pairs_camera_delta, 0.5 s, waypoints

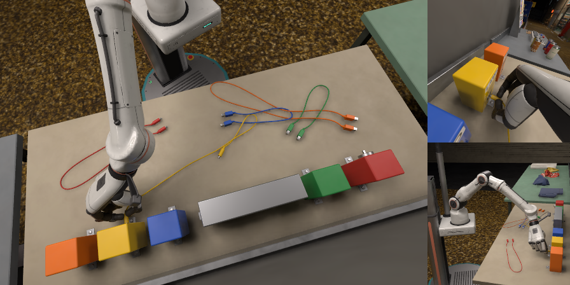R -266 223 634, 16 65 75, -95 30 -6, 0, tips 24 52 154, 26 77 157, 9 64 89, -14 61 79, -31 60 72. Base. Camera 1510, -4 -33 -94

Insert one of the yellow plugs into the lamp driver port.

position x=+3 y=+7 z=-7 rotation rx=-0.2 ry=+1.6 rz=+5.0 grip=+1 thumb thumb_x=+5 thumb_y=+26 thumb_z=-15 index index_x=+5 index_y=-24 index_z=-17 middle middle_x=+0 middle_y=+0 middle_z=-1 ring ring_x=+0 ring_y=+1 ring_z=-1 little little_x=+1 little_y=+0 little_z=+0 | base forward=+0 left=+0 turn_left=+0.0
